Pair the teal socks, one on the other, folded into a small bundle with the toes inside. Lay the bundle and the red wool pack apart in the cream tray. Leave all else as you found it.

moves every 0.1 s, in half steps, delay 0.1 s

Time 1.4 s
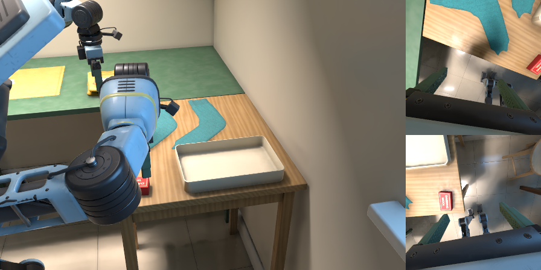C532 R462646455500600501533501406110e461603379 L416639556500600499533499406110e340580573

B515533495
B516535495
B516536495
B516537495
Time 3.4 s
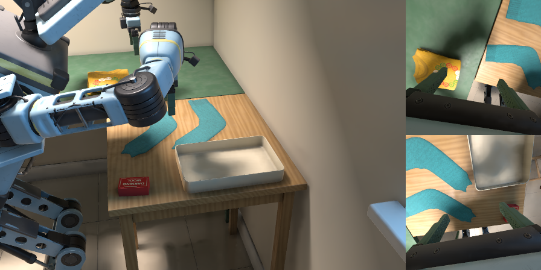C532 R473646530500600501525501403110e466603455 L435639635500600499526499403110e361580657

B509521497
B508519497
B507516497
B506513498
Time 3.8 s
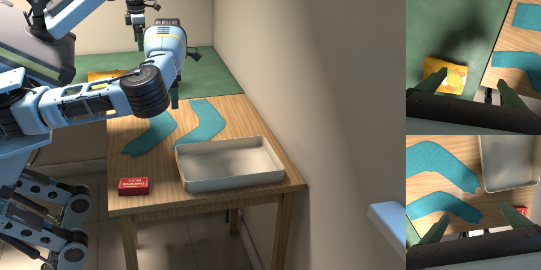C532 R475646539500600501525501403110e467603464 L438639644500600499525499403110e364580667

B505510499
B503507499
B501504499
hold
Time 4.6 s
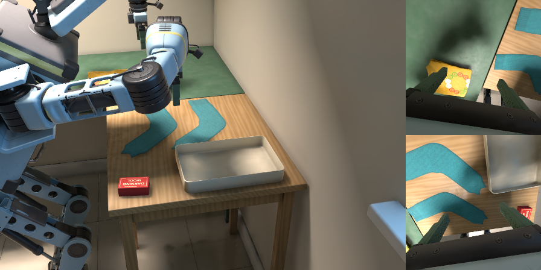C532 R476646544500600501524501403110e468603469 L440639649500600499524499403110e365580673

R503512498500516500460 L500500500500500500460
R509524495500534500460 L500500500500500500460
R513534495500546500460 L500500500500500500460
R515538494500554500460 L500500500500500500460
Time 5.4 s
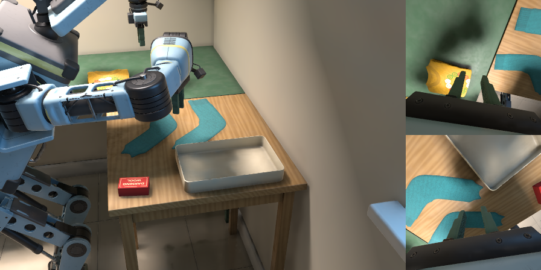C532 R481658542500600500465500406030e468608467 L440639649500600499524499403030e365580673

R510564494500536500500e502526492
R509570495502524499500
R507560496500516500500
R505544497500510500500
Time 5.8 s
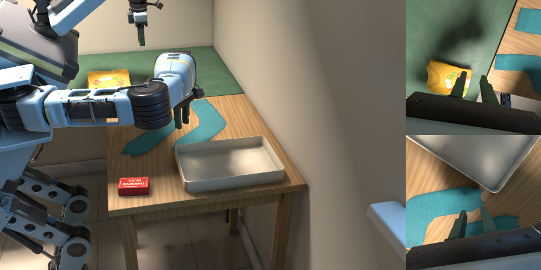C532 R483672541500600500443500418030e469613466 L440639649500600499524499403030e365580673

R503522501
hold
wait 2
L501500502
L499498505499498498500
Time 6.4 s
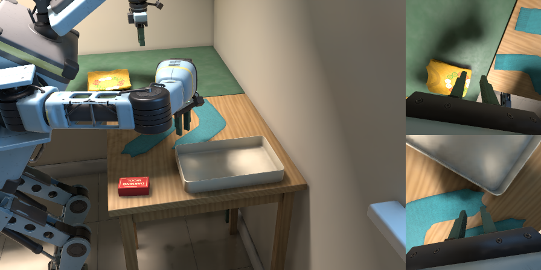C532 R483676541500600500441500420030e469617466 L440639649500600499524499403030e365580673

R500500500500502500500 L498498513498496497500
L498498520498492497500
L496496525497490495500e478508506
L495496531496490493500e472512507
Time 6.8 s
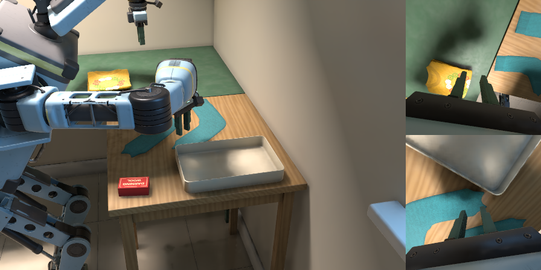C532 R483676541500600500440500420030e469617466 L439639652502600498528498404030e363581674

L494496536495488491500e469518511
L492498542494486490500e466522513
L491500545492484491500e463524512
L491504547491482489500e461532513
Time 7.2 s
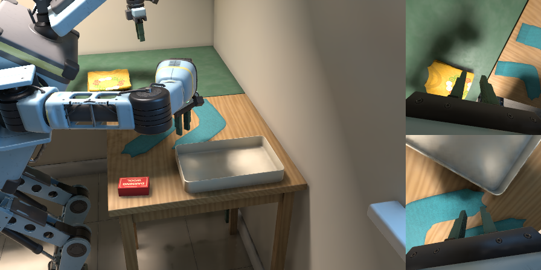C532 R483676541500600500440500420030e469617466 L438638660509599495536492407030e356585676

L491506547490482487500e462540515
L489510548487482487500e462546515
L491516547486482488500e465554516
L493522544486484488500e471556515
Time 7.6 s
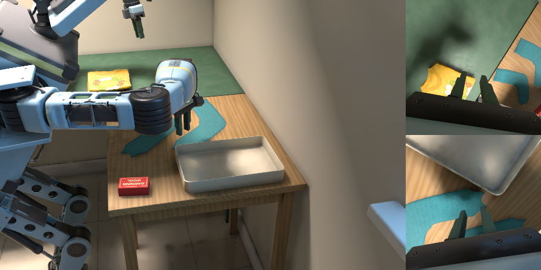C532 R483676541500600500440500420030e469617466 L436639671519597489547481414030e348593679

L497530539484484489500e475558513
L501536534482484490500e484564512
L506544526481486491500e490572511
L515548517481488491500e496578509
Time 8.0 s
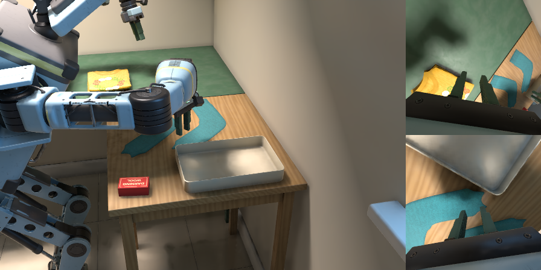C532 R483676541500600500440500420030e469617466 L435645680530593480555466424030e342607682

L523552507481492491500e510578508
L533552497479494492500e519576505
L543556482480498493500e533580501
L556548469482502492500e546572499
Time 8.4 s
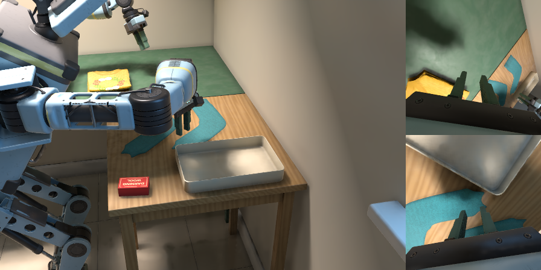C532 R483676541500600500440500420030e469617466 L439657682538587468558451435030e344624684

L562550456483504494500e554562496
L570540445485508495500e565558492
L575532435486510496500e575550489
L579528425489512497500e581540484
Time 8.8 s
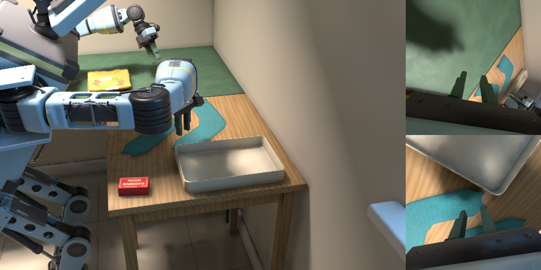C532 R483676541500600500440500420030e469617466 L452667673541580455553440440030e356639683

L578524419493516500500e587528481
L574518412497518502500e589516478
L570512410500518504500e591506474
L564506411506518506500e589496470
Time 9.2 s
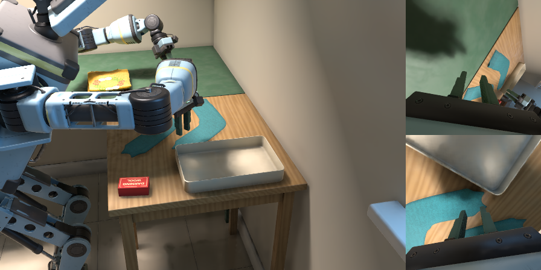C532 R483676541500600500440500420030e469617466 L469673656535576446546436439030e376645679

L559502412509518507500e588486469
L551500417513518506500e585478466
L543498423517518509500e580472462
L538496434519516509500e574464461
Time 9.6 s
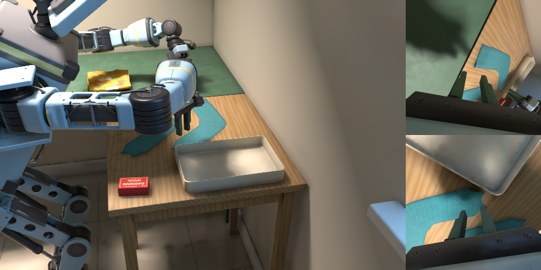C532 R483677541500600500440500420030e469617466 L483674637523581447540442429030e395643672

L532496444523512512500e567456460
L524496458525510511500e559454463
L520494467527508510500e552456462
L516492476528506509500e546456464
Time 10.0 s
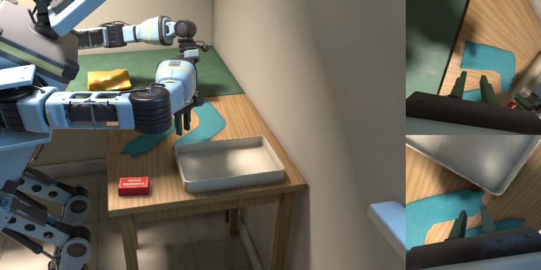C532 R484676541500600500440500420030e469617466 L490673624510591459536458417030e411634663

L516486484527506507500e541454464
L513484490526504505500e534460466
L512484493524502505500e526462469
L512484497523500503500e527462470
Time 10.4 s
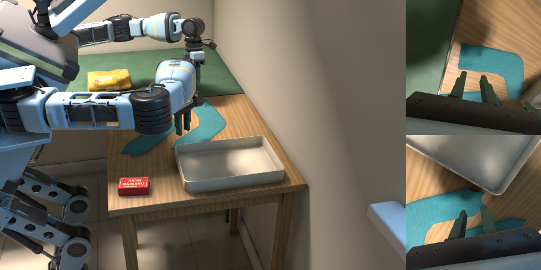C532 R483676541500600500440500420030e469617466 L493671620503598478534478409030e419624656

L510484501521500504500e520468474
L508484502518500503500e515474477
L508482502514500501500e509472481
L504488502512500500500
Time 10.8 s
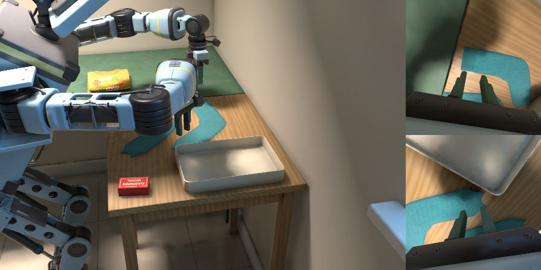C532 R484676541500600500440500420030e469617466 L496667620500600493534494406030e424617650

L504492502509498499500
hold
hold
L500498500
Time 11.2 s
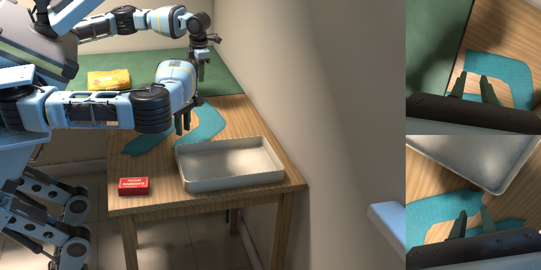C532 R483677541500600500440500420030e469617466 L497666621500600500535500406030e425614647

hold
hold
R500514500 L499526503
R500532500 L499556505
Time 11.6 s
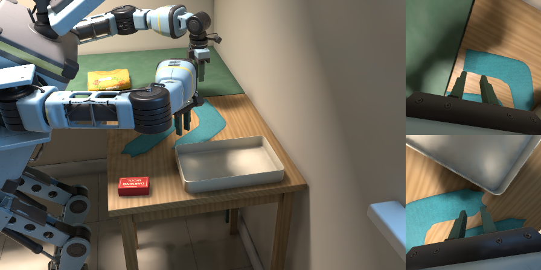C532 R483676541500600500440500420030e469616466 L497665621500600500535500406030e425614647

R498544501 L498578508
R498548501 L499584505e499536505
R499544498 L498578504e499530503
R499536498 L498564504
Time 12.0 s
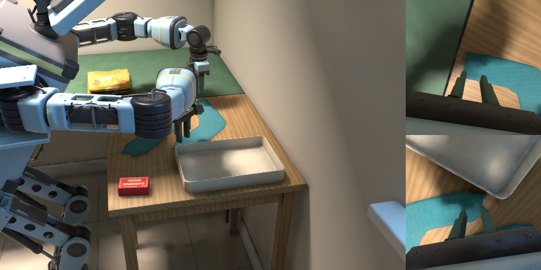C532 R483685541500600500440500420030e469621466 L496680622500600500535500406030e425622649

R500524500 L499544503
R498520501 L500534500
R500510500 L502518499
hold
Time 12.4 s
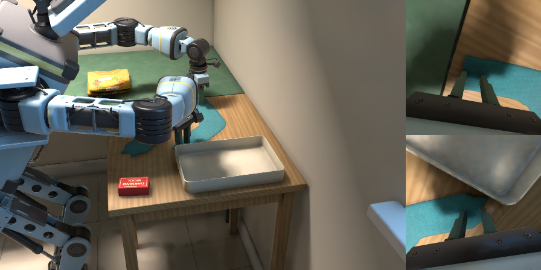C532 R483690541500600500440500420029e469624466 L496691622500600500535500406030e425627649

hold
L500506500
L500510500
R500510500 L500510500
hold
R500510500498500501500
hold
R501510502498500501490 L502510499501500502490
R505508509498500501490 L504508491501500502490
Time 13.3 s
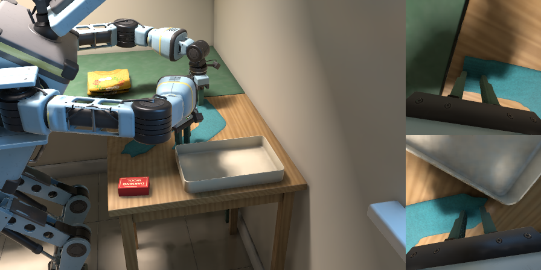C532 R483690541501600500440501420030e469624466 L496692622501600500535500406030e425627649

R510506513498500501490 L506506483500498500490
R510506513500500500490 L505506485498500501490
R507506508500500500493 L504506491498500501491
L502506496500500500495
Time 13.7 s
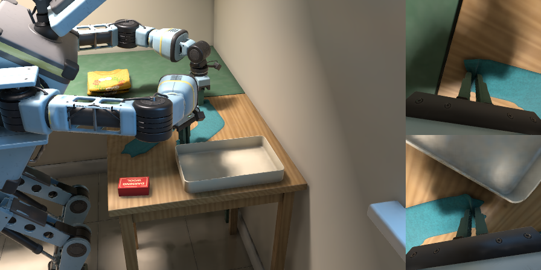C532 R485690543501600500440500420008e470624469 L497692620500600500535500406010e426627647

R503502501498500501495 L501504497
R501486502 L499486498
R498464501 L497464499
R487444498e498464489 L488444500
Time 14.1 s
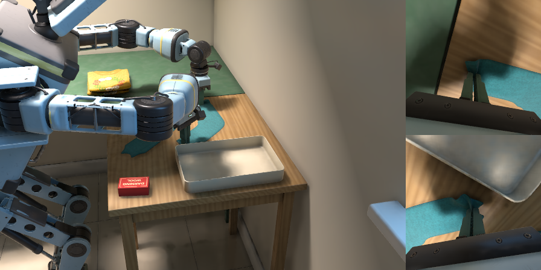C532 R485689543500600499440500420002e470624469 L497691619500600500535500406005e426627646

R479436496 L478436499500500500490
R476444498 L474442499e488466519
R478456499501500502500 L477456500e489470516
R488476500 L488478500
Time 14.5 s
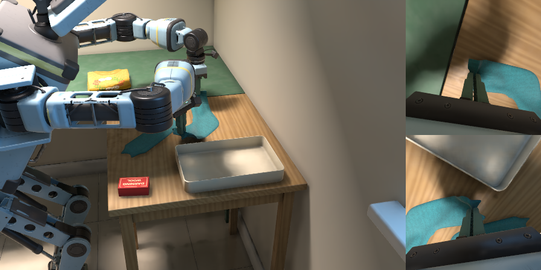C532 R481677543501600500440500420002e469616468 L493679619500600500535500406004e424621650

L496496500
hold
hold
hold
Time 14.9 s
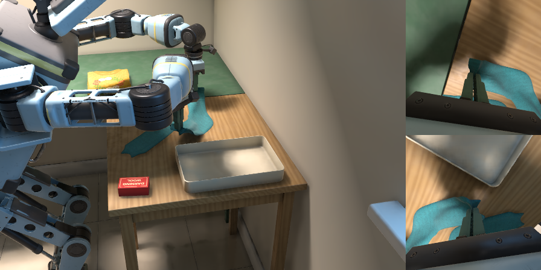C532 R480674543500600500440500420002e469615467 L492676619500600500535500406004e423619652

R480502493500498500500 L475500494500496500500
R458502488500494500500 L447502489500494500500
R443500482500492500500 L430502488500494500500
R438500481498492501500 L422502486500494500500
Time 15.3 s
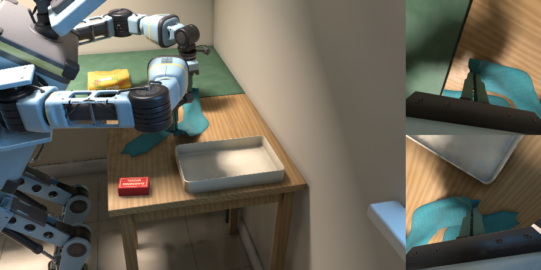C532 R474674541500600500442500418002e469615465 L484676617500600500538500407004e420619655

R436506482498492501500 L419506485500494500500e462496538
R435512485500492500500 L420512487500494500500
R433522489 L423522492501494502500
R433530493e501510506 L428532496
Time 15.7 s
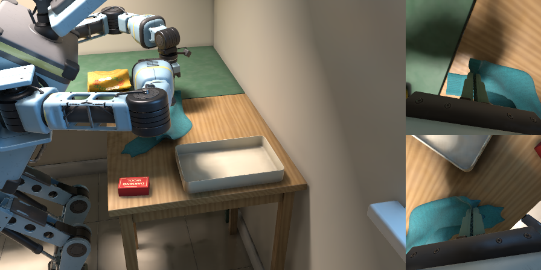C532 R460676537501600500447501415002e468616462 L467678614501600500542500409004e411619664

R439538499499498503500e504512514 L438540502
R447540501 L448540503498500501500
R457536502 L457536502
R464530502 L464530502
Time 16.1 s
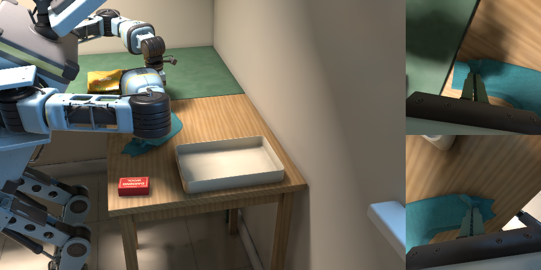C532 R447684537500600500448500415002e469619464 L453686614500600500543500410004e404623670

R470526501 L472526503
R478520502 L480520502
R489510502 L491510501
L497504499
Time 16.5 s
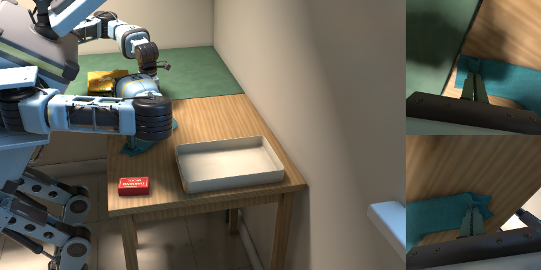C532 R441689537500600500448500415002e470623467 L448691614500600500543500410004e400626672

hold
hold
R497498499505502497540 L499498505496502498540
R496498498507502496500 L496498509492506495540
R496498498505500497500 L496498509495504496535
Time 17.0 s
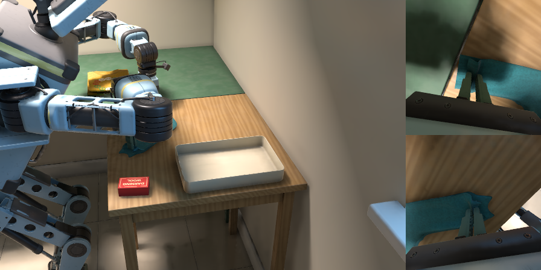C532 R441689537501600502447502415012e469623466 L448691615501600498542498409018e399626673

R497500499 L499500505
R499506498 L499506503
R500512500 L500512500
R500512500 L500512500e502498499
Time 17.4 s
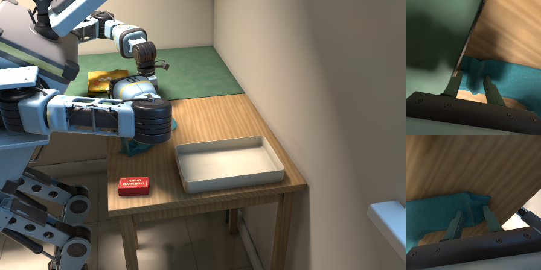C532 R441689537502600504447504415042e469623465 L447691616502600497541496409046e396626674

R500508500 L500510500
R500508500 L500510500499500503500
hold
hold
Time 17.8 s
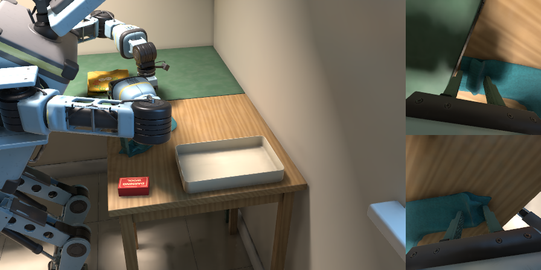C532 R441690537502600504447505415042e469624465 L447692616502600497541496409046e396626674

R505506509498500501460 L504508491500500500460
R510506517498500501460 L508506482500500500460
R513506518500500500463 L510506478500500500460
R511506514 L508506479
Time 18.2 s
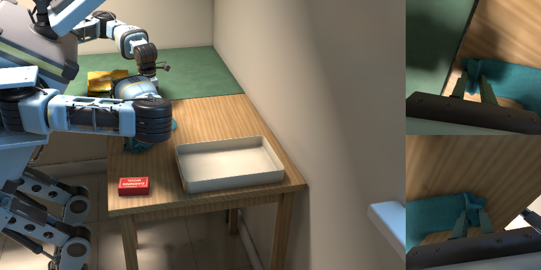C532 R442690539502600504447505415016e470624467 L448692613502600496540496409020e398626673

hold
L502508496
hold
R504502502 L502506499498500501500
R507482508498500501500 L500506500495500499500
